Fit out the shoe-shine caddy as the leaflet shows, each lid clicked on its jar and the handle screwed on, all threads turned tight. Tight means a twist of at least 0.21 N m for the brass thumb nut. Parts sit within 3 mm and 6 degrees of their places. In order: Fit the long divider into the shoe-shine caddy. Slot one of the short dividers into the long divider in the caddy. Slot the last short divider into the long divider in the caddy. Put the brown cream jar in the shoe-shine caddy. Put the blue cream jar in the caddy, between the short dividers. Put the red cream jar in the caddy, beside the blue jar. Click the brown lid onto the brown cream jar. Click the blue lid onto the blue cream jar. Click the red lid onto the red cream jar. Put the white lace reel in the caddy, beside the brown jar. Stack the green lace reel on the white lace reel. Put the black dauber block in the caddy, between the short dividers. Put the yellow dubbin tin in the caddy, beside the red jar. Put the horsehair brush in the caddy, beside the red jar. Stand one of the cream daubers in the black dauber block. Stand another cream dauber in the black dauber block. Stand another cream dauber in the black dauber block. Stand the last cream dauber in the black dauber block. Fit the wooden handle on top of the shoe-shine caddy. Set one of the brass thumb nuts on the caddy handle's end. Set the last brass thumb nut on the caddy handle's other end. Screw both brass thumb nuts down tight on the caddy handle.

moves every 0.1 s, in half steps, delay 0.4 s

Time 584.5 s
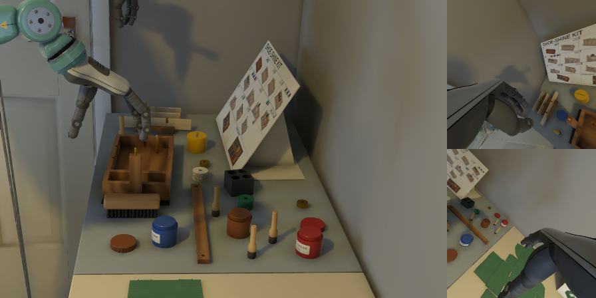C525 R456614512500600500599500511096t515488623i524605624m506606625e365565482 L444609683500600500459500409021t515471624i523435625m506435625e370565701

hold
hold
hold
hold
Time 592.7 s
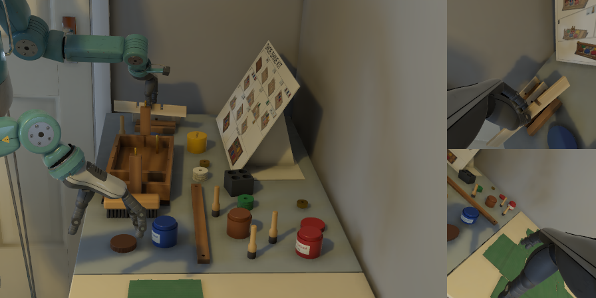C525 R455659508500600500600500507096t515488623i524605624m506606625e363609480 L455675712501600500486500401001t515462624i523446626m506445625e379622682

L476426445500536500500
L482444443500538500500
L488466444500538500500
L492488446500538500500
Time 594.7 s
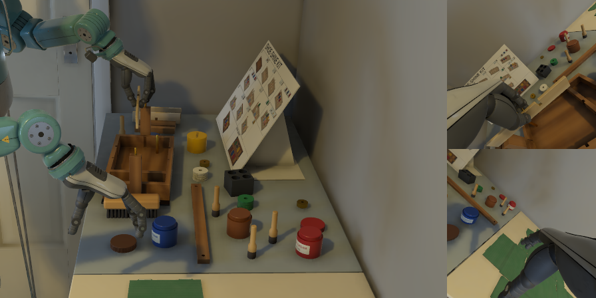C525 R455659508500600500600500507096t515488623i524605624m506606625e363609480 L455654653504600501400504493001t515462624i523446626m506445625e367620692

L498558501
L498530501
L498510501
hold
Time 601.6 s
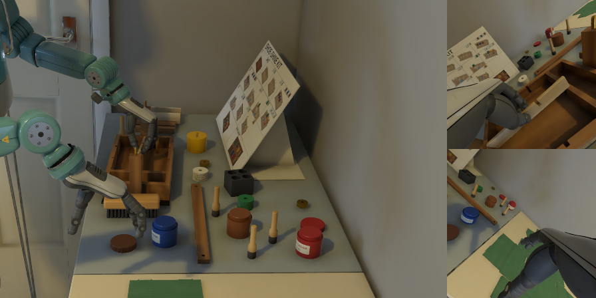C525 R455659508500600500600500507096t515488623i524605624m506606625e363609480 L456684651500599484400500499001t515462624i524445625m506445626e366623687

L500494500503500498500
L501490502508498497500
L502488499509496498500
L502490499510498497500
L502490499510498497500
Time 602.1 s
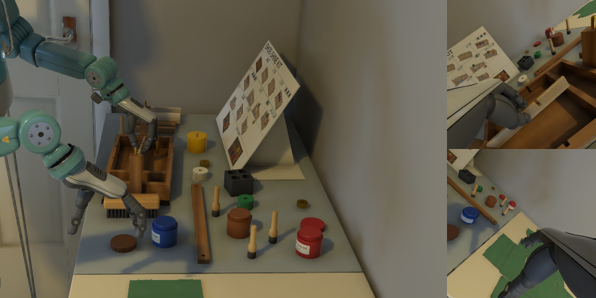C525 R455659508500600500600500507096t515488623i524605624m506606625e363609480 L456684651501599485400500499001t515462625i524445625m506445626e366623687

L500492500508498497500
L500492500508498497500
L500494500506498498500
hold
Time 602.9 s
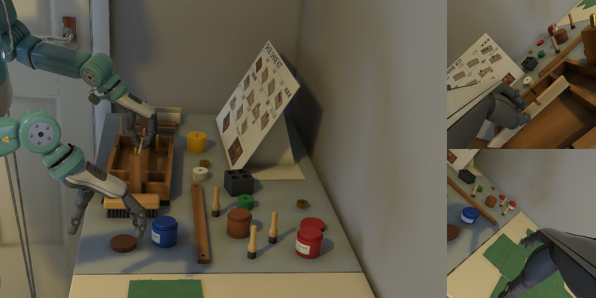C525 R455659508500600500600500507096t515488623i524605624m506606625e363609480 L456681651505600496400505496001t515462625i524445625m507445626e365625684

L500504497506500501500
L499504498504500499500
L499504498504500499500
hold
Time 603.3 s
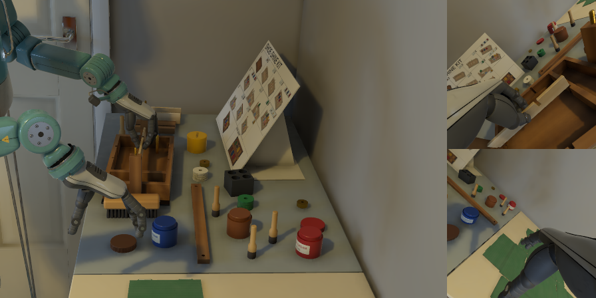C525 R455659508500600500600500507096t515488623i524605624m506606625e363609480 L456681651505600499400505496001t515462625i524445625m507445626e365625684

hold
hold
L501512502501500502500t502481493i498508497m499510495
L501526502t503478491i498510496m499511494
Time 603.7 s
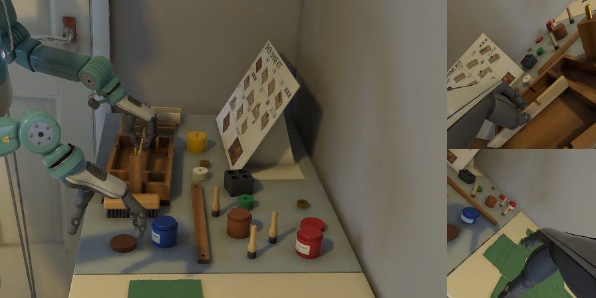C525 R455659508500600500600500507096t515488623i524605624m506606625e363609480 L456682651505600501400505496001t515462625i524445625m507445626e365626682

L502532499500500503500m499512494
L501530502
hold
L500504500
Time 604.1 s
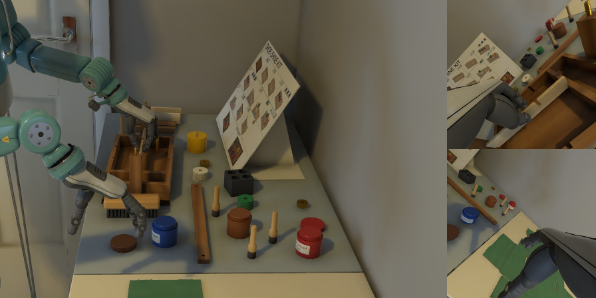C525 R455659508500600500600500507096t515488623i524605624m506606625e363609480 L456683651504600502400504496001t515461625i523445625m506445626e365626682

hold
hold
Lt502484494i498507497m499509496
Lt501494498i499502499m499503499
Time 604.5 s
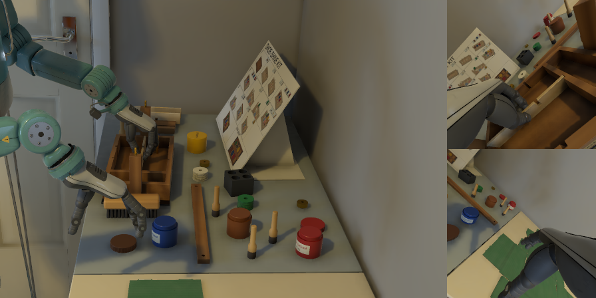C525 R455659508500600500600500507096t515488623i524605624m506606625e363609480 L457689651503600502400503497000t515461624i524446625m507446626e366626680

Lt500501500i500499500m500499500
Lt500501500i500499500
Lt500501500i500498500m500498500
Lt500502500i500498500m500498500
Lt500504500i500496500m500494499
Lm500496499
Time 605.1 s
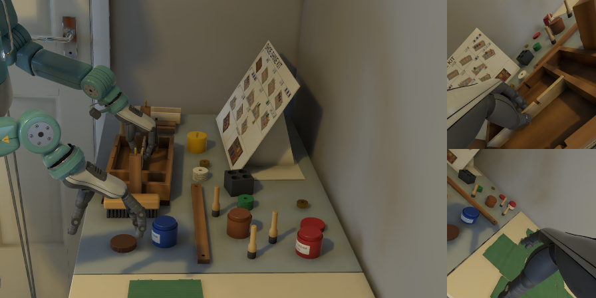C525 R455659508500600500600500507096t515488623i524605624m506606625e363609480 L457689651503600502400503497003t515462625i524445625m507445626e366626680

Li500498500
Lm499500500
L500496500t500502500i500498500m499499500
L501476502t500504500i500495500m500496500
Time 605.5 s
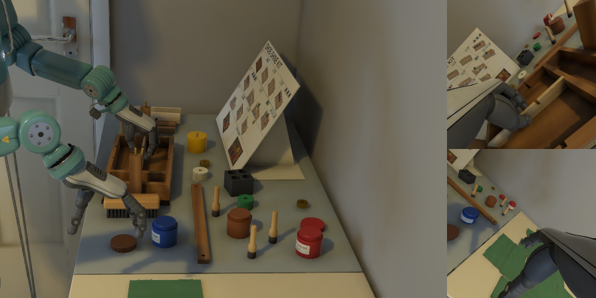C525 R455659508500600500600500507096t515488623i524605624m506606625e363609480 L457689651503600502400503496010t515466625i524441625m507440626e366626680

L504456505500498500500m500496500
L514446522500488500500
L525446539498478501500
L532452556498470501500
L534460565500466500500
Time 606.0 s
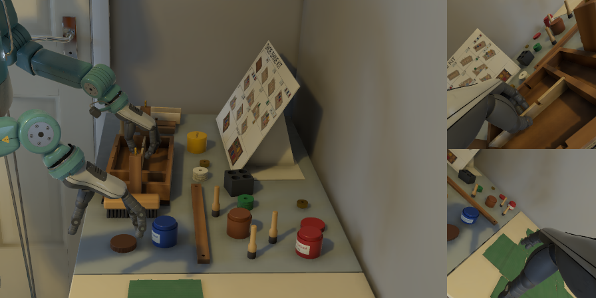C525 R455659508500600500600500507096t515488623i524605624m506606625e363609480 L457688651503600502400503496014t515468625i524439625m506438625e366626681

L532466569500462500500e527494502
L528472567498462501500
L524476567500464500500
L518478567500464500500
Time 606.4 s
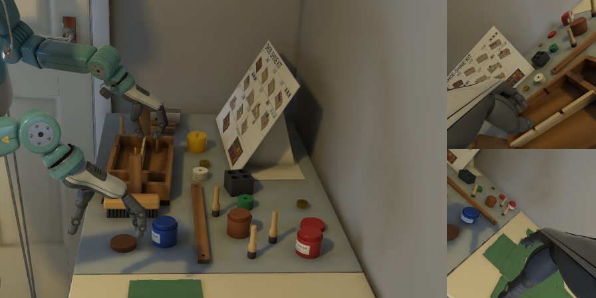C525 R455659508500600500600500507096t515488623i524605624m506606625e363609480 L461675658503600501402503482021t515471625i524435625m506435626e368625682

L514482567500462500500
L511488567500462500500
L505500566500464500500
L500514566500464500500
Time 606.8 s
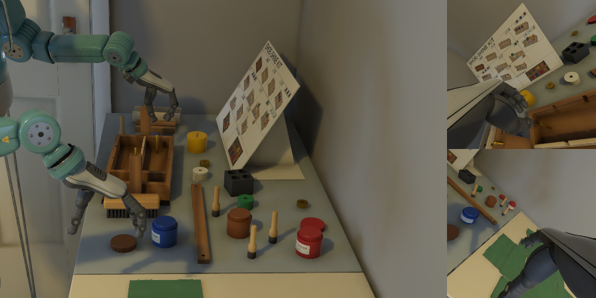C525 R455659508500600500600500507096t515488623i524605624m506606625e363609480 L467669673502600501410502456021t515471625i524435625m506435626e374624682

L497520565500464500500
L493522566500464500500
L485522567500464500500
L483522566500464500500
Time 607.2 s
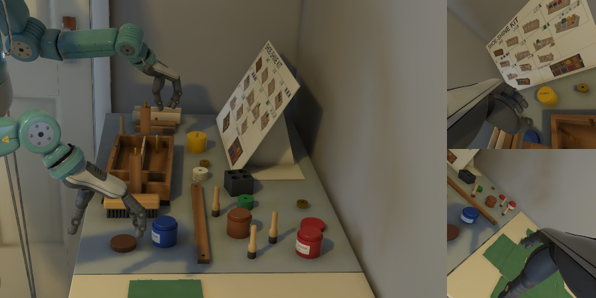C525 R455659508500600500600500507096t515488623i524605624m506606625e363609480 L470667688501600501426502433021t515471625i524435625m506435626e378623681

L479522564500462500500
L474522565501462502500e509492508
L469524564501464502500
L464522565500464500500
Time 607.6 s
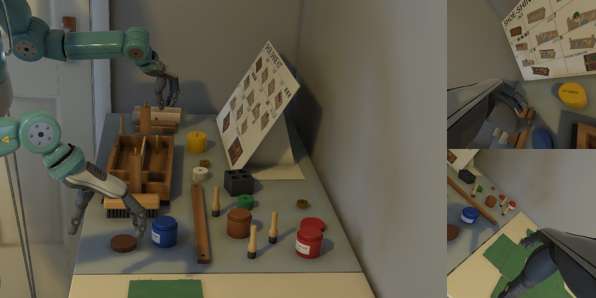C525 R455659508500600500600500507096t515488623i524605624m506606625e363609480 L468671702501600500446501416021t515471625i524435625m506435626e380623681

L460522563500464500500
L461520558500466500500
L467516545501474502500
L476510531501482502500
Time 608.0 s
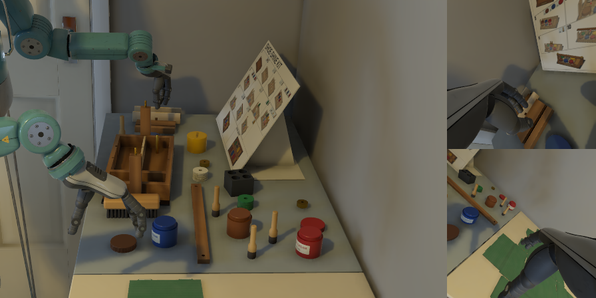C525 R455659508500600500600500507096t515488623i524605624m506606625e363609480 L463676714500600500468500405021t515471625i524435625m506435626e382621682

L488506517
L496502505
hold
hold
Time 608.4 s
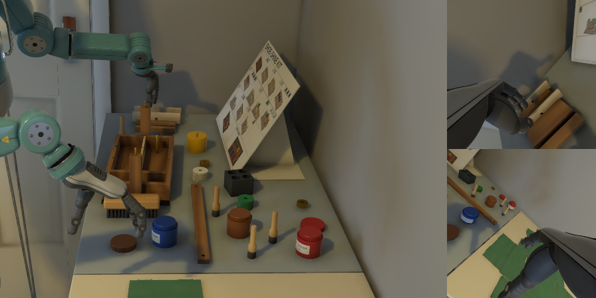C525 R455659508500600500600500507096t515488623i524605624m506606625e363609480 L454680728500600500495500400021t515471625i524435625m506435626e383620684

L498520494500498500500
L498540491
L500546493
L500538497
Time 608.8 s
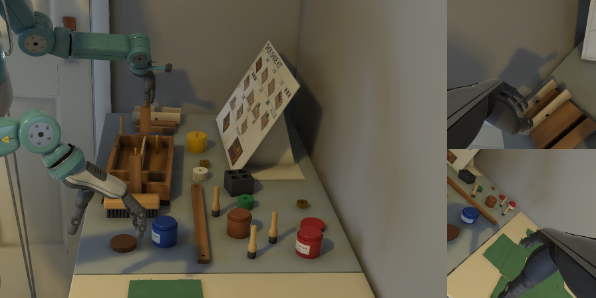C525 R455659508500600500600500507096t515488623i524605624m506606625e363609480 L453681730500600500499500400021t515471625i524435625m506435626e383620684

L500522500
L500508500
hold
hold
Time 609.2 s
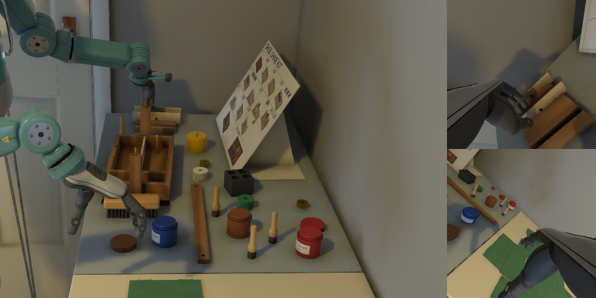C525 R455659508500600500600500507096t515488623i524605624m506606625e363609480 L453689729500600500500500400021t515471625i524435625m506435626e385620682

Lt500495500i500502500m500503500
Lt500493500i500505500m500505500
Lt500493500m500506500
Lt500494500i500505500m500506500
Lt500494500i500505500m500506500
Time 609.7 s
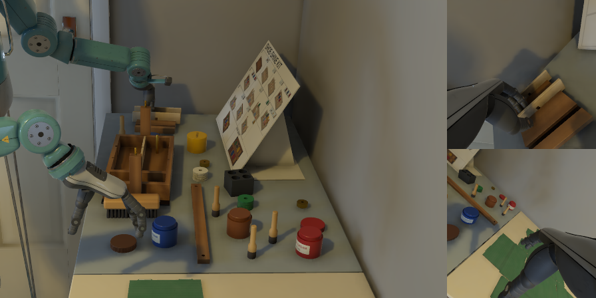C525 R455659508500600500600500507096t515488623i524605624m506606625e363609480 L453691729500600500500500400021t515471625i524435625m506435626e386620682

Lt500494500i500505500m500506500
Lt500499499i500505500m500501499
Lt500496499i500501500m500502499
Lt500491497i499502499m500504498
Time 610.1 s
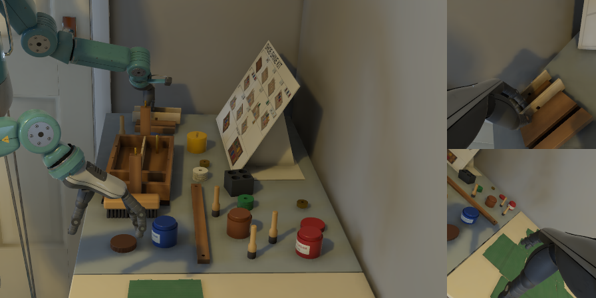C525 R455659508500600500600500507096t515488623i524605624m506606625e363609480 L453691729500600500500500400006t515463625i524441625m506442626e386620682

Lt501486496i499503498m500506498
L500496500t501485495i499506498m499507497
L502476499
L505456496m499508496
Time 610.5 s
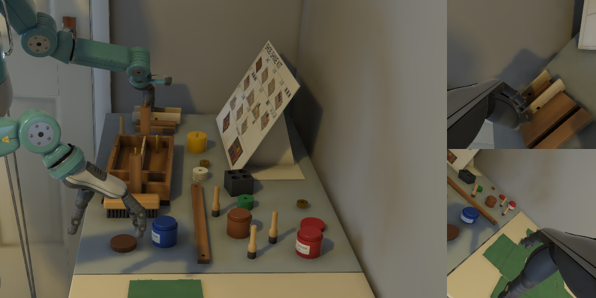C525 R455659508500600500600500507096t515488623i524605624m506606625e363609480 L453691729500600500500500400003t515462625i524444626m507444626e386620682

L521452484
L543458470
L565468453
L575476440
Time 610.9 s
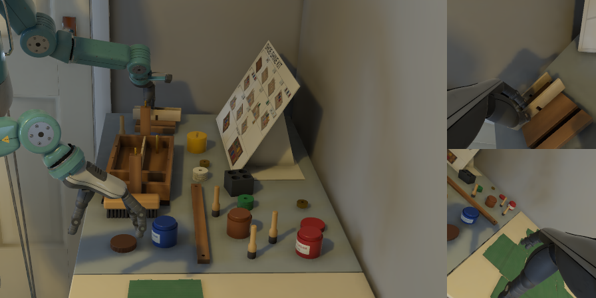C525 R455659508500600500600500507096t515488623i524605624m506606625e363609480 L453687728500600500500500400001t515460625i524443626m506444626e385620682

L576478432503498500500
L573476424
L563474417
L549474412
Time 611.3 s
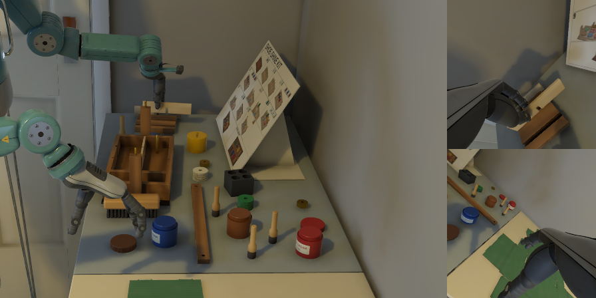C525 R455659508500600500600500507096t515488623i524605624m506606625e363609480 L463679721500600500500500400001t515460625i524444626m506444626e390618680

L528474405502500499500
L509474400
L482478401503498500500e478526461
L461480406e462536466
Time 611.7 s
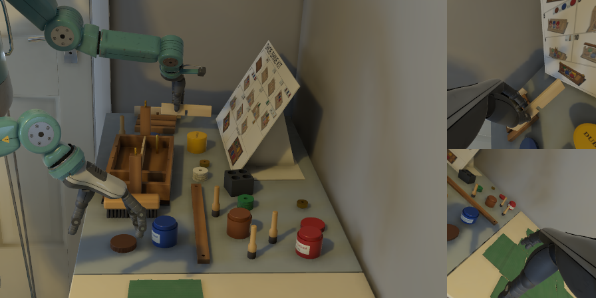C525 R455659508500600500600500507096t515488623i524605624m506606625e363609480 L477674704500600502501502400001t515460625i524444626m507444626e405612670

L443484415
L429490423
L421504432
L418518439501498502500
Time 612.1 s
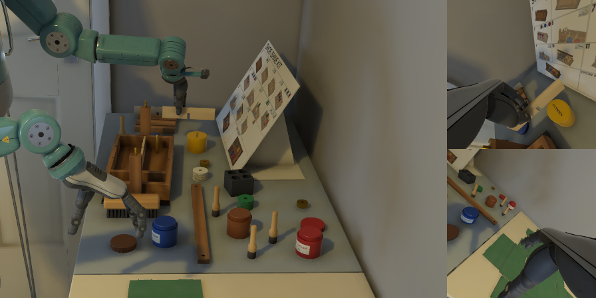C525 R455659508500600500600500507096t515488623i524605624m506606625e363609480 L477669683500600504501504400001t515460625i524444626m507444626e405613660

L420534448e434530490
L427544457e442524504
L452546474e461514502
L477540490t502487495i498507497m499507497
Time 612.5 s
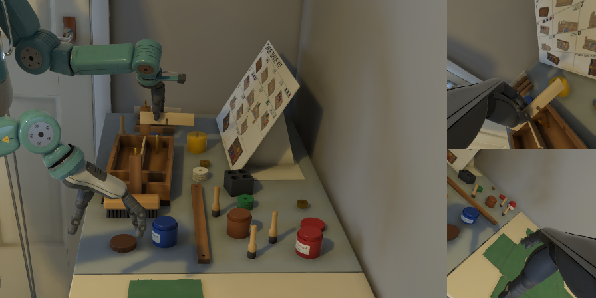C525 R455659508500600500600500507096t515488623i524605624m506606625e363609480 L462668667501600504502504400001t515460625i524444626m507444626e392623654

L494524495
hold
hold
L500500503
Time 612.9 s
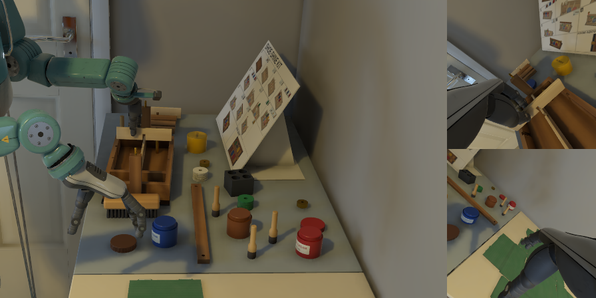C525 R455659508500600500600500507096t515488623i524605624m506606625e363609480 L450676660500600504502504400001t515460625i524444626m506444626e380628652

hold
hold
L502504499499504498500
L502510499497508500500
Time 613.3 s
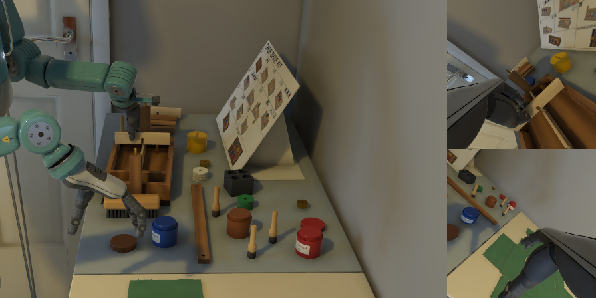C525 R455659508500600500600500507096t515488623i524605624m506606625e363609480 L449678659500600504502504400001t515460625i523444625m506444626e379628652

hold
hold
hold
L502500499499500498500
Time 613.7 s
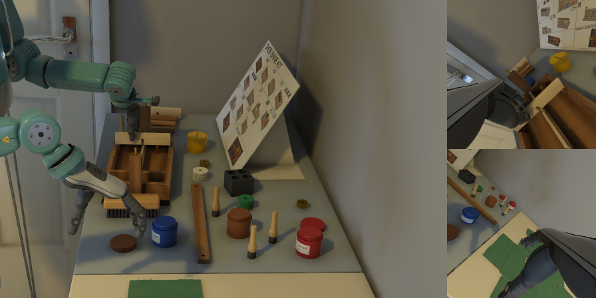C525 R455659508500600500600500507096t515488623i524605624m506606625e363609480 L449679659500600504500504400001t515460625i523444625m506444626e379628652

L502502499
L500504500
L500506500
L500508500
L500506500
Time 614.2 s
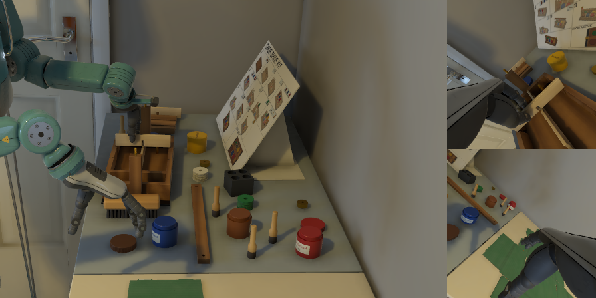C525 R455659508500600500600500507096t515488623i524605624m506606625e363609480 L449680659501600502499502400001t515460625i523444625m506444626e378628653

hold
hold
L500512500t501484495i499508497m500507497
L500520500t502479492i498510496m500510496
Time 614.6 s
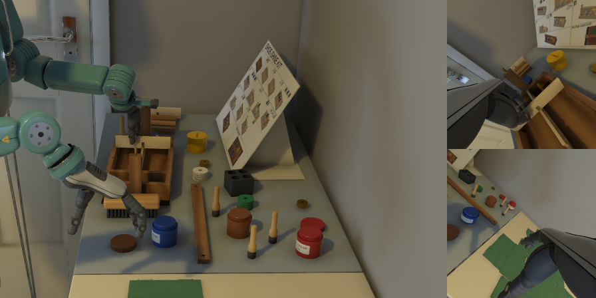C525 R455659508500600500600500507096t515488623i524605624m506606625e363609480 L449681659501600502499502400001t515460625i523444625m506444626e378628652

L501516502t502478491m500510495
L504508502i498511496
L502504503
L498502501
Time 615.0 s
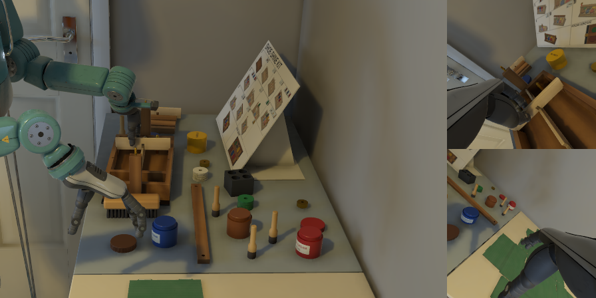C525 R455659508500600500600500507096t515488623i524605624m506606625e363609480 L449682659501600502499502400001t515460625i524444625m506444626e378628652

L499502498
L499502496
L502500496
L506502498
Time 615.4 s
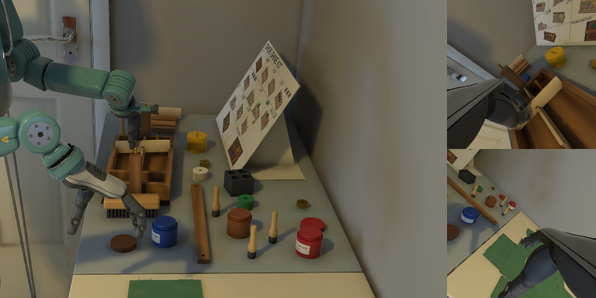C525 R455659508500600500600500507096t515488623i524605624m506606625e363609480 L449685660501600502499502400000t515460625i524444625m507445626e378628652

L504508499
L501512502
L501516502
L501518502
